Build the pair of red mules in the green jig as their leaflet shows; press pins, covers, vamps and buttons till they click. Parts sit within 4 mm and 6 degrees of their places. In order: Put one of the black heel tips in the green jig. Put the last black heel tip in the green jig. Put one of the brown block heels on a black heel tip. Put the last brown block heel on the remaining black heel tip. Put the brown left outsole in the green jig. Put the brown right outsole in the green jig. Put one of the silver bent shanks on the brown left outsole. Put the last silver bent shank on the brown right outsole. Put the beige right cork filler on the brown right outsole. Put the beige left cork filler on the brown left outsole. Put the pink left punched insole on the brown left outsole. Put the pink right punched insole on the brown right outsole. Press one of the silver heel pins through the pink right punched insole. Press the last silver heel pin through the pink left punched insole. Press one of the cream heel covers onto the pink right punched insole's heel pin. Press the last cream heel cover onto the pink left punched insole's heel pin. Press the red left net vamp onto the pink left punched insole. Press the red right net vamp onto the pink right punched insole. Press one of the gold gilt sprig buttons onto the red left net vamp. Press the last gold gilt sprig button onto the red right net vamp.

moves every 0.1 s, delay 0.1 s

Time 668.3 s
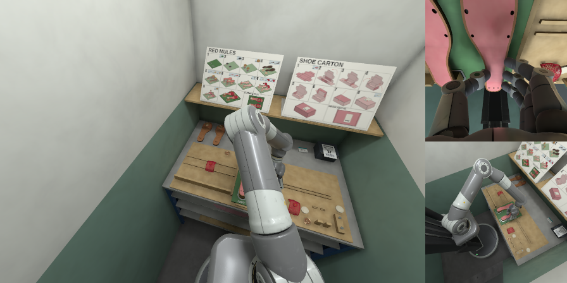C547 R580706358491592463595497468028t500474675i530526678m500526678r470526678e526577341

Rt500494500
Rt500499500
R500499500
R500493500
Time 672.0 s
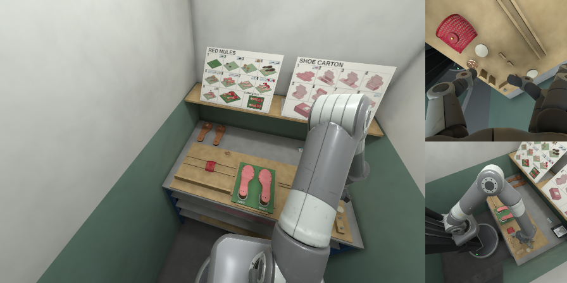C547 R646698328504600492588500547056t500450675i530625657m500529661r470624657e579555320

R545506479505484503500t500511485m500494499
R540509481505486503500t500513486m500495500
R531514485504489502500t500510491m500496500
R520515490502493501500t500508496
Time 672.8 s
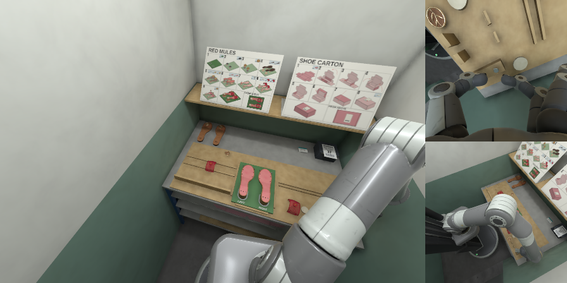C547 R666707319500600500574500568025t500472658i530625657m500520660r470624657e603562310

R499500500500500500500t500505500
Rt500500499m500497499r500500501
R500501501500497500500t500502500m500499500
R501504501500493500500t500501499m500498499r500499501
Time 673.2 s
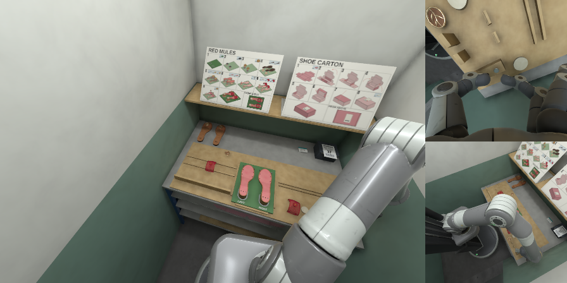C547 R666707319500600500572500569019t500476658i530625657m500518660r470625657e603562310

R501509501500490500500t500502500m500501500r500499500
R501513500500489500500r500500499
R501514500500491500500r500501499
R500513500
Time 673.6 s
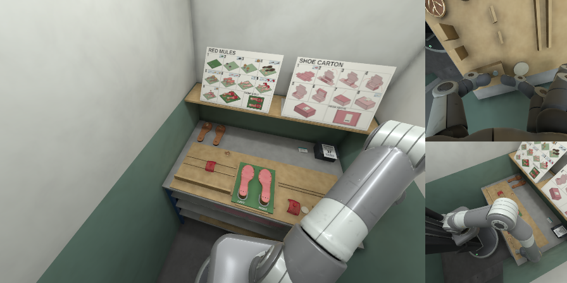C547 R666711320500600500562500578018t500478658i530625657m500519660r470624657e605564309

R500508500
R499503501
hold
hold
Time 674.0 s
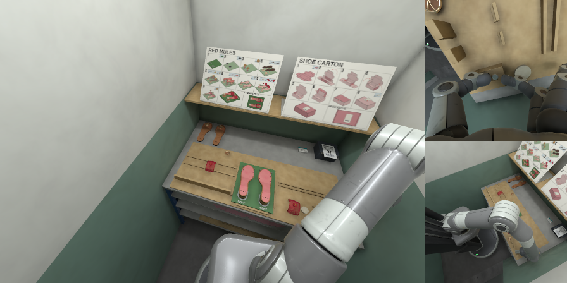C547 R666715320500600500561500579018t500478658i530625657m500519660r470625657e607567309

Rt500505500m500495500
hold
Rt500505500
Rt500504500m500495500
Rt500503500
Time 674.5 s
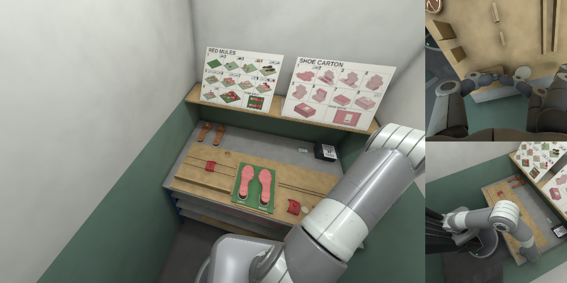C547 R666714320500600500561500579008t500483658i530625657m500514660r470625657e607567309

Rt500504500m500495500
Rt500500499m500499499
Rt500500498i500497502m500498498r500496504
Ri500496504r500495504
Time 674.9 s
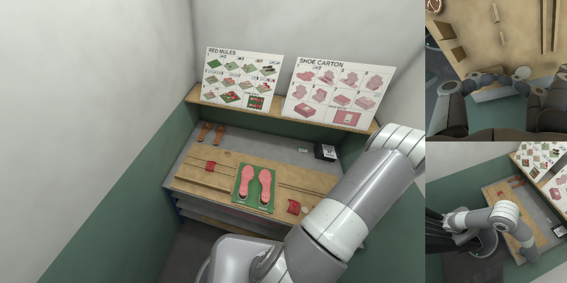C547 R666714320500600500561500579006t500484658i530624657m500513660r470624657e607567309

Rt500502499i500496504m500497499r500493506
Ri500494505r500493506
Ri500497502r500494504
hold
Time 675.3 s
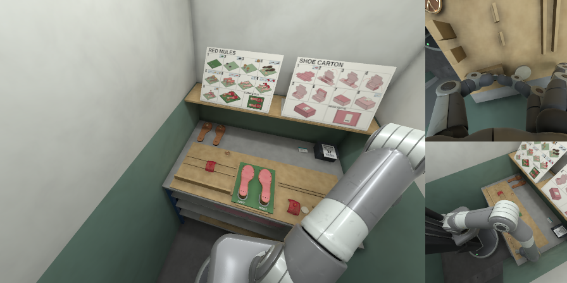C547 R666714320500600500561500579006t500483658i530616664m500512660r470617664e607567309

R500498500
R500494500
R500491500
R500490500
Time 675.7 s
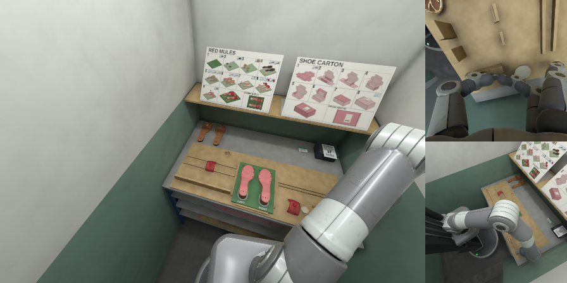C547 R666713320500600500561500579006t500483658i530613667m500512660r470613665e606565309

R500490500
R499489500e494493501
R492487502i500505496r500499501e489489502
R479484505e481483502
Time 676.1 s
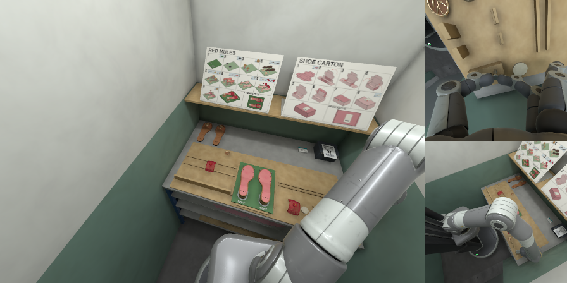C547 R665708320500600500561500579006t500483658i530613667m500512660r470613665e603562309

R464485509
R451489513
R444493515
R442493515
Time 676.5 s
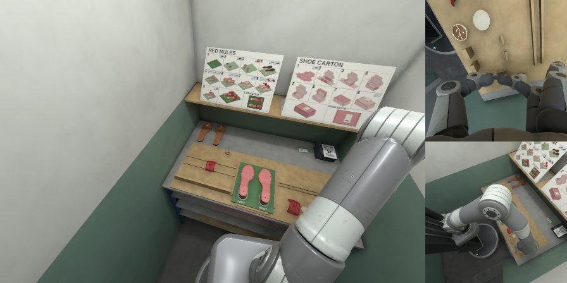C547 R648702325500600500561499579006t500483658i530614666m500512660r470613666e590552310

R442493514
R442493514
R442494515
R443494515
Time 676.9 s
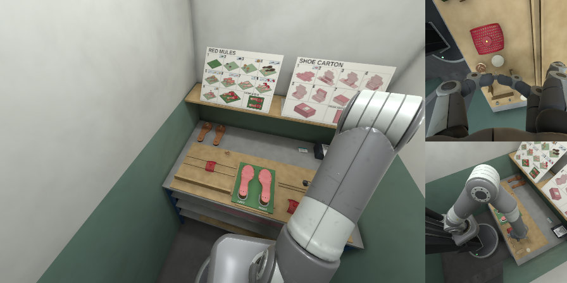C547 R622699331501600500561499579006t500483658i530614666m500512660r470613666e574544311

R443493515
R443493515500499501500
R443494515e461492500
R445495514
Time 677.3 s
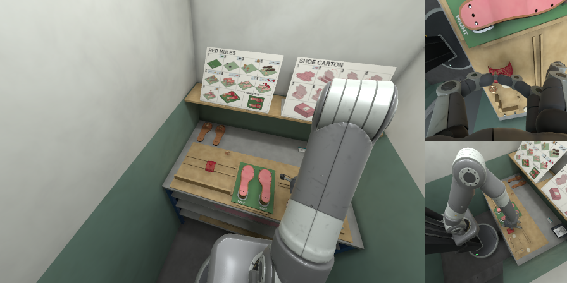C547 R596696338500600500561500580006t500483658i530614666m500512660r470613666e557539311

R451498513
R460504510
R473510507
R486512504
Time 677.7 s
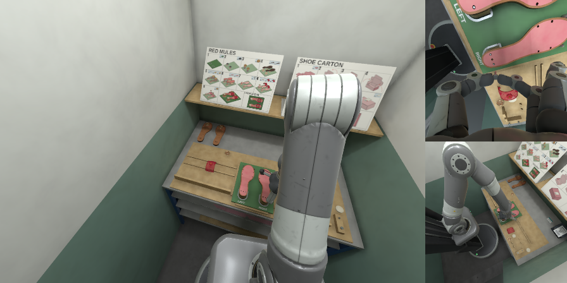C547 R576697342500600500561500580006t500483658i530614666m500512660r470613666e546539312

R495510502
hold
hold
hold
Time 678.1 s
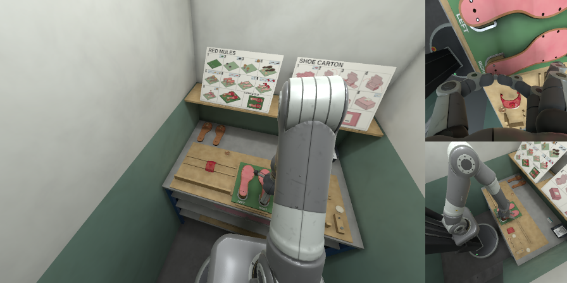C547 R574700343500600500560500580006t500484658i530614666m500512660r470613666e547541314

hold
R500501500
R500503501
R500505502
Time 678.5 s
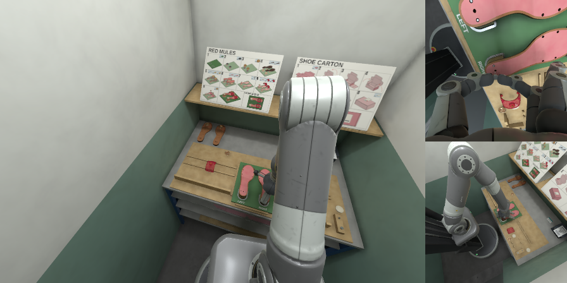C547 R573701343500600500560500580006t500484658i530614666m500512660r470613666e547541314

R501506502
R501506501
R500505500
R500500500
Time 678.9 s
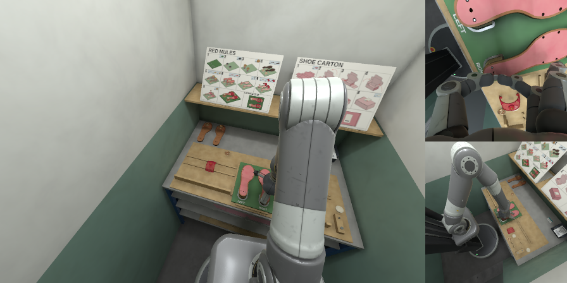C547 R574702344500600500560500580005t500484657i530614666m500513660r470613666e548542316

hold
Rm500496498
hold
hold
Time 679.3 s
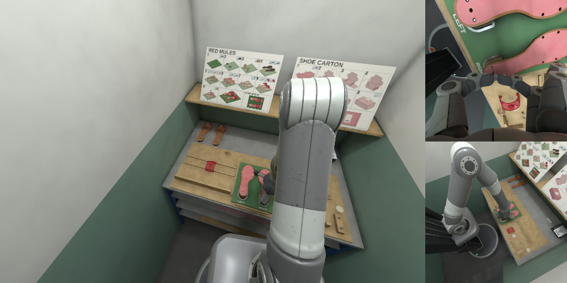C547 R574702344500600500560500580005t500484658i530614666m500512660r470613666e548542316

hold
R499498499
R499496499
R500495500
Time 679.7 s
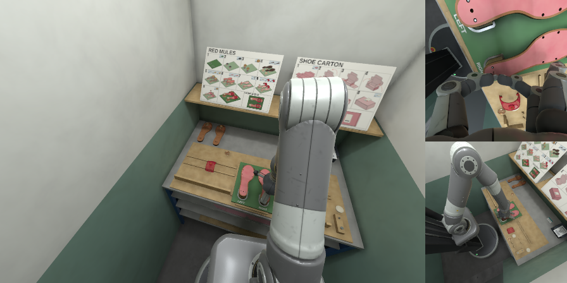C547 R574702344500600500560500580005t500484658i530614666m500512660r470613666e548542315

R500495500
hold
hold
hold
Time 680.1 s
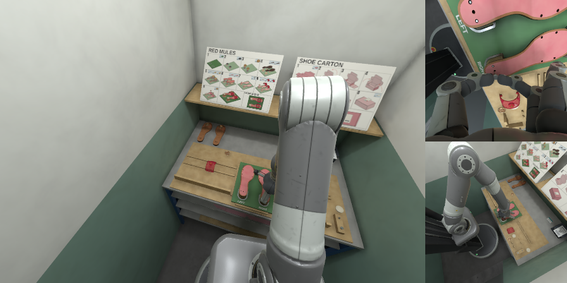C547 R574700344500600500560500580005t500484658i530614666m500512660r470613666e547541314

hold
R500502500
R500505500
R500506499
R500506499
R500505499
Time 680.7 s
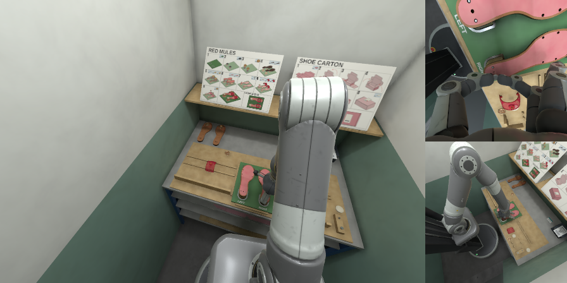C547 R574702344500600500560500580005t500484658i530614666m500512660r470613666e548542316

R500505500
R500506500
R500506499
R500506499
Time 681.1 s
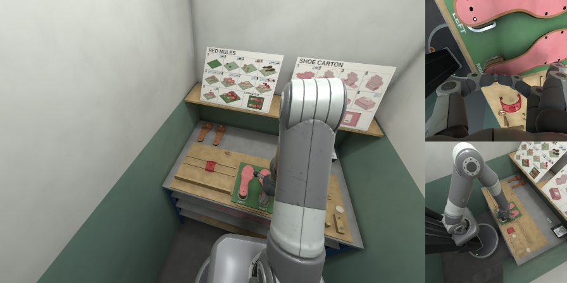C547 R574704344500600500560500580005t500484657i530614666m500513660r470613666e549543317

R500508499
R500507500
R500505500
R500500500
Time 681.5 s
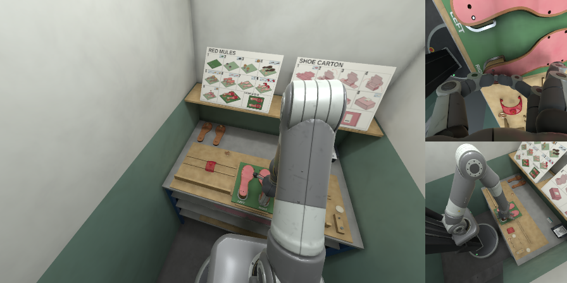C547 R574706344500600500560500580005t500484657i530614666m500513660r470613666e550544318

R500499500
hold
hold
hold
hold
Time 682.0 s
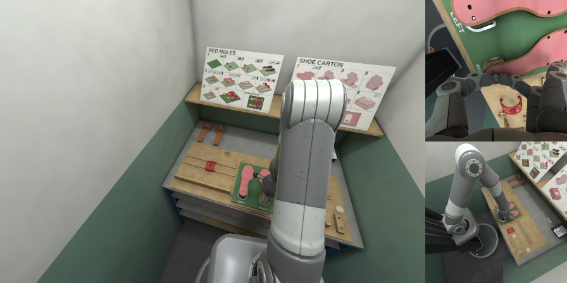C547 R574706343500600500560500580005t500484657i530614666m500513660r470613666e550544318

R500502500t500503500m500493497r500501500
R500505500
R500507500
R500510500t500502500
R500511500t500503500m500494498
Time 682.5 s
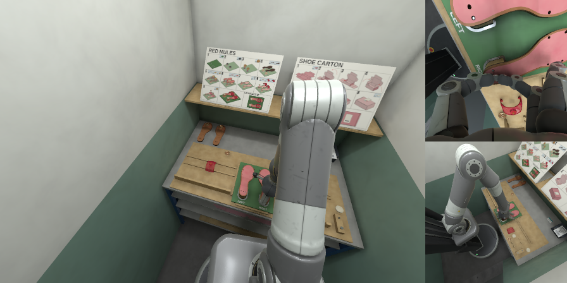C547 R574707344500600500560500580005t500484657i530614666m500513660r470614666e551545319

R500511500t500503500
R500511500
hold
hold
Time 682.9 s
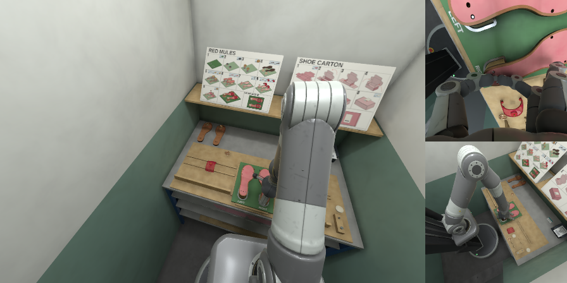C547 R574708344500600500561500580005t500484656i530614666m500512658r470614666e552546320

R500498501t500502500i500502498m500497500
R500497501t500501500i500501500m500499500
R500498500t500498499m500502499
Rt500497499m500503499
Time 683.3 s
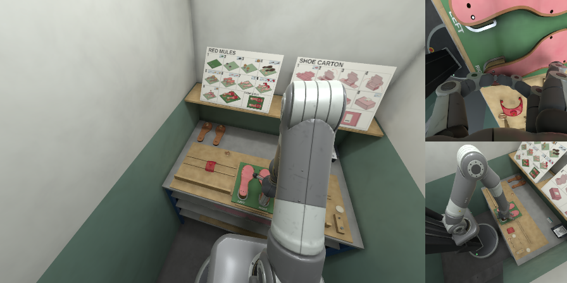C547 R574707343500600500560500580005t500484657i530613667m500512659r470614666e551545319

Rt500495500i500500501m500505500
Rt500491502i500502499m500509501r500503498
Rt500491502i500506495m500508501r500507495
Rt500495501i500507494r500508494
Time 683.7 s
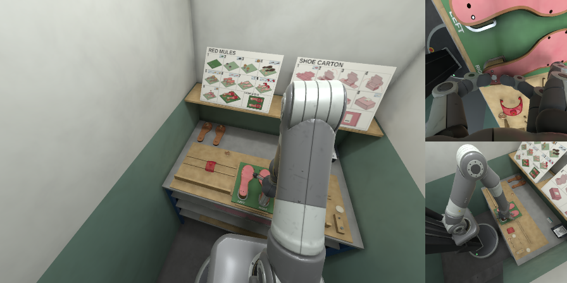C547 R574707343500600500560500580021t500476658i530616665m500520659r470617663e551545319

Ri500508493r500506495
Rr500504496
Rm500501500r500503497
Ri500502498r500502498
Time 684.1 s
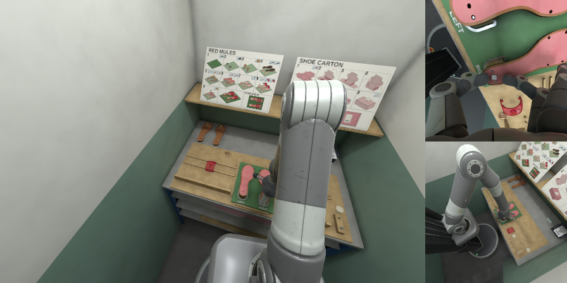C547 R574707343500600500560500580026t500474658i530623658m500523660r470622659e551545319

Rr500505496
hold
Rr500502498
hold
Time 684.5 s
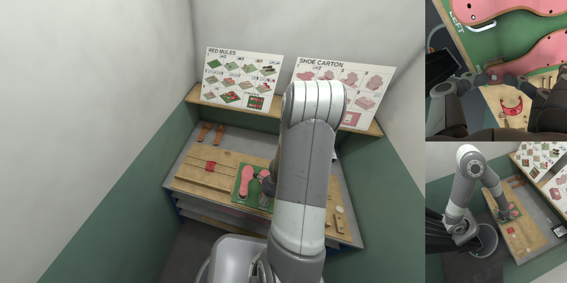C547 R574707343500600500560500580026t500474658i530625657m500523660r470625657e551545319

R500499500
R501491500
R504482499t500505500m500496500
R518479492t500504498i500498502m500494497r500498501
R533481486t500503500i500501500m500497500r500500499
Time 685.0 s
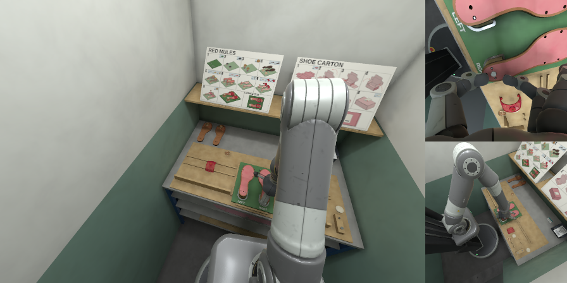C547 R575701343500600500560500580022t500476658i530625657m500521660r470624657e550541314

R546489482t500504498i500498502m500494497r500499501
R553498480t500509496i500494505m500486494r500497503
R555502479t500501500i500499500m500499501r500501500
R555502478t500498502i500505496m500506504r500502498
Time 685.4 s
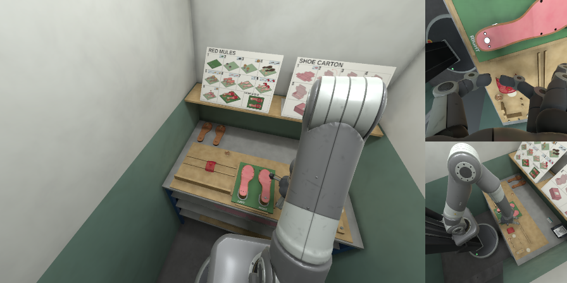C547 R593698336500600500560500580010t500480656i530620661m500514656r470623659e560539310

R555502477i500507494
R554502477
R554502479i500504496
R555502479i500502498r500503497e530511496
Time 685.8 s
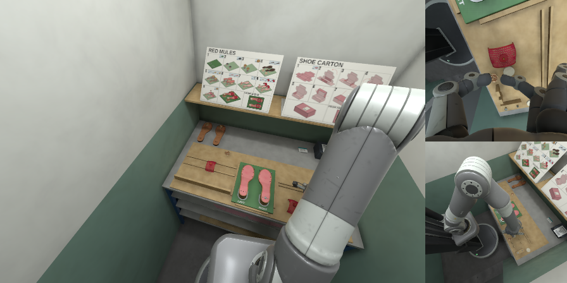C547 R617699326499600500560500580017t500479658i530623659m500519660r470620661e576542307

R555502478i500502498r500503497
R554503478i500503497r500503497
R553503479r500503497
R549504480r500503497
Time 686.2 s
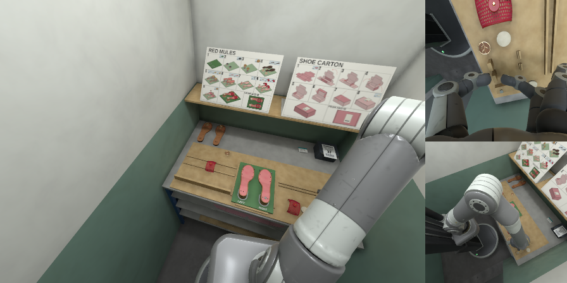C547 R645700315499600500560500580018t500478658i530622659m500519660r470618663e594549303

R540508484r500503497
R530513488
R517514493r500505496
R507512497r500506495
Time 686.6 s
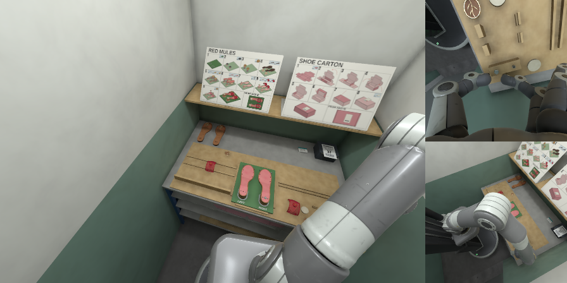C547 R660703309499600500560501580018t500478658i530622659m500519660r470616665e603555301

R502506499r500506495
R500502500r500505496
Rr500505496
Rr500504496
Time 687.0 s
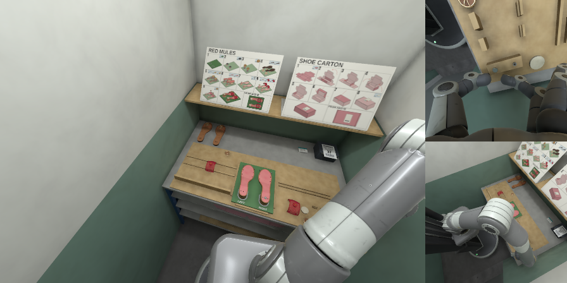C547 R662707308500600500560500580018t500478658i530622659m500519660r470621660e605557301

R499501500
R500509500r500503497
R500516500r500503497
R500517500
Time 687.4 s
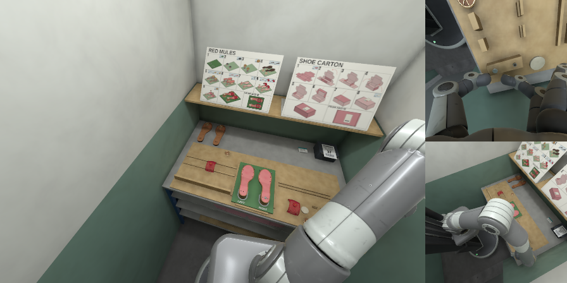C547 R662709308500600500560500580018t500478658i530622659m500519660r470621660e607560302

R500514500
R500508500r500503497
hold
Rr500503497
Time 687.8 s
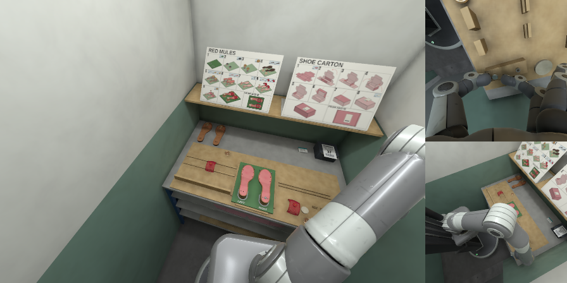C547 R662714308500600500560500580018t500478658i530622659m500519660r470620661e609562302

Rt500504500i500503498m500496500r500506495
Rt500505500m500495500
Rt500505500m500495500
Rt500504500m500495500
